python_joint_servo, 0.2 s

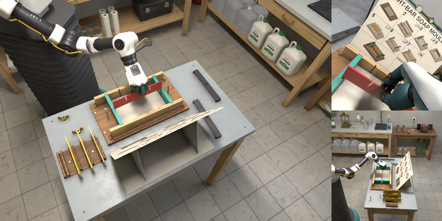R joints 40 -10 72 -37 -83 46, 622 -225 127, 5 -2 -100, 70 -71 5, 0, tips 15 38 124, 24 52 125, 6 52 125, -10 42 56, -22 42 51. Torso joints 391. Base. Camera 878 -853 970, -12 55 -83, 96 27 4
arm.servo_j([0.694, -0.178, 1.257, -0.642, -1.443, 0.796])
arm.gripper.move(0.000)
arm.move_thumb(0.015, 0.038, 0.124)
arm.move_index(0.024, 0.052, 0.125)
arm.move_middle(0.006, 0.052, 0.125)
arm.move_ring(-0.010, 0.042, 0.056)
arm.move_little(-0.022, 0.042, 0.051)
torso.move(0.391)
base.move(0.000, 0.000, 0.000)

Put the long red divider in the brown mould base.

arm.servo_j([0.686, -0.175, 1.258, -0.640, -1.437, 0.798])
arm.move_thumb(0.016, 0.051, 0.119)
arm.move_index(0.022, 0.044, 0.122)
arm.move_middle(0.005, 0.046, 0.121)
